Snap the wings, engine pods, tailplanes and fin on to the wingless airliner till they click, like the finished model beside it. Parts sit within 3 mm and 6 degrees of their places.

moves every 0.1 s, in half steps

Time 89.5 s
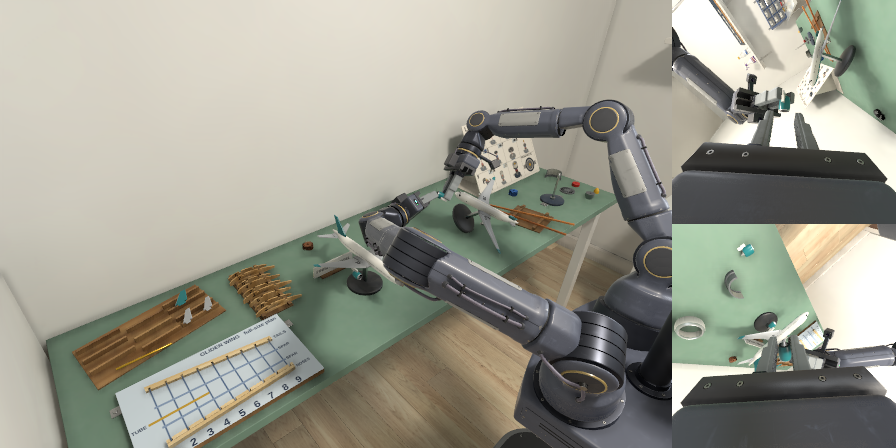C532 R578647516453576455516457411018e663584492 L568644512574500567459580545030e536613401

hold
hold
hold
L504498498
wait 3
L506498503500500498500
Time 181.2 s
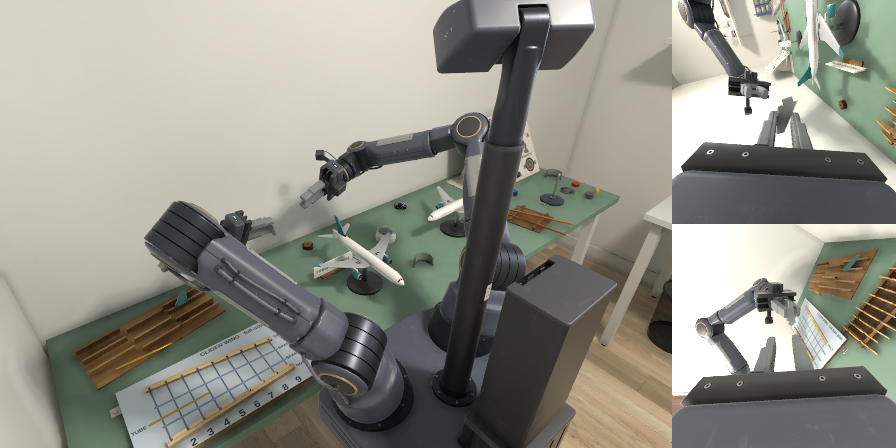C532 R478635493431526432489588546023e588596504 L461644482571511570470594515019e444589383

L592468521549500471500
L581470516543500476500
L565476513534500481500
L545484509525500486500
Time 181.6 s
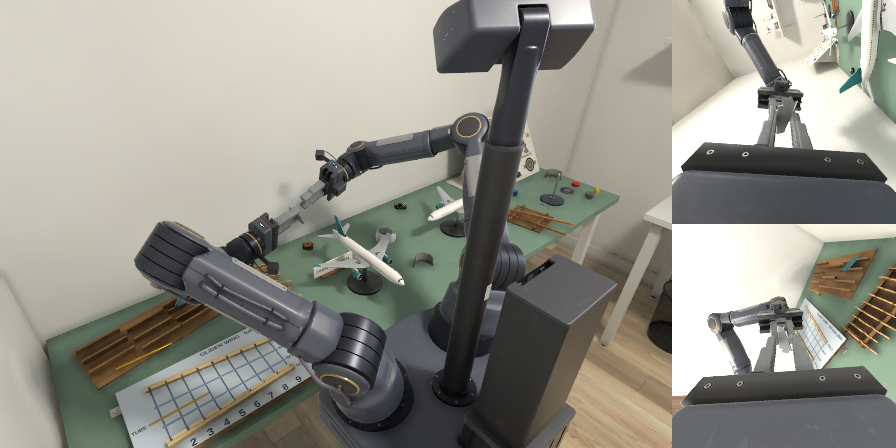C532 R478635493431526432489588546023e588596504 L477638486570480569485590541019e436598385

L526490505515498491500
hold
L504498498
hold
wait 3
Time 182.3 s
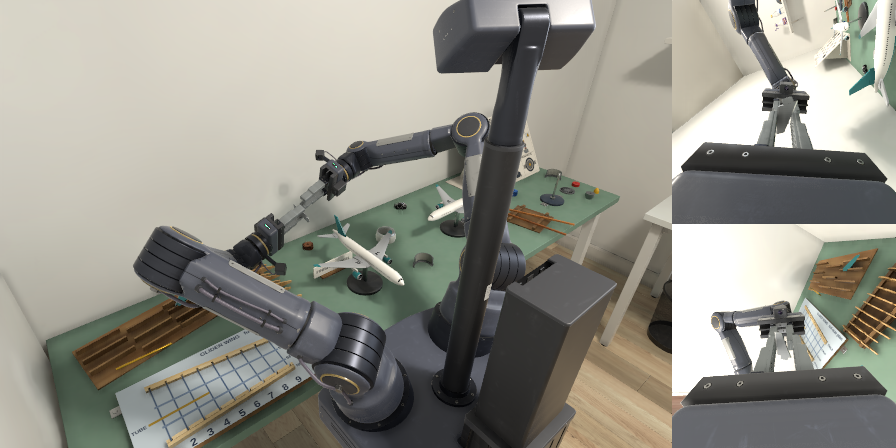C532 R478635493431526432489588546023e588596504 L479638486569475568487588545019e434601387

R500500498 L500500498
hold
hold
R500498498
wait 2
B500497500
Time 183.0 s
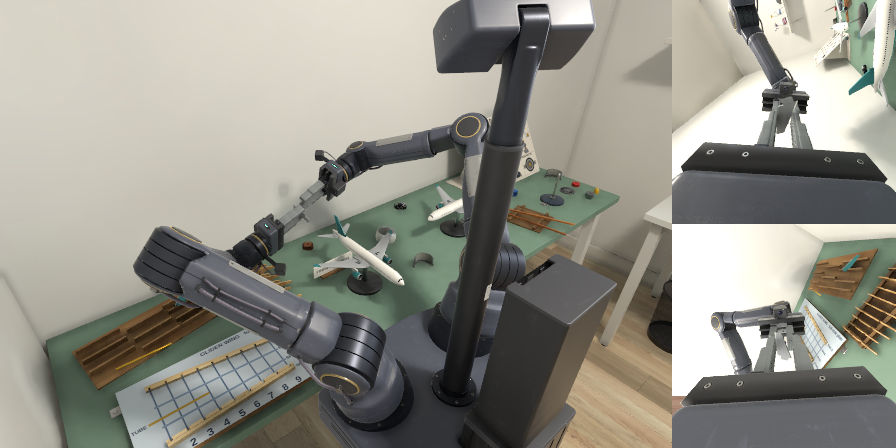C532 R478636493431526432489588546023e588596504 L479638486569475568487588545019e434602387

B500490500
B499483499
B499476499
B499469499
